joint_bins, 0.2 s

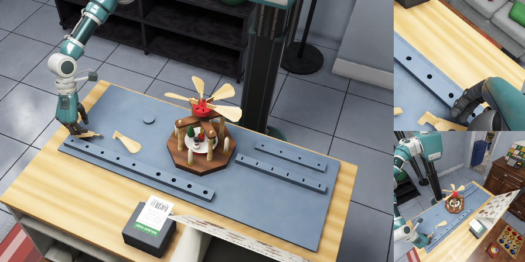R joints 73 50 -106 42 129 -45 -33, 616 -423 875, -24 13 -96, 95 22 -21, 16, tips 15 31 124, 24 62 126, 6 62 125, -10 41 66, -21 39 60. Torso joints 797. Base. Camera 1282 280 1948, -58 -25 -78, -41 91 1

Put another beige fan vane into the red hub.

132 128 115 144 128 142 140 41 128 128 128 128 128 128 128 128 128 128 128 128 128 128 128 128 128 128 128
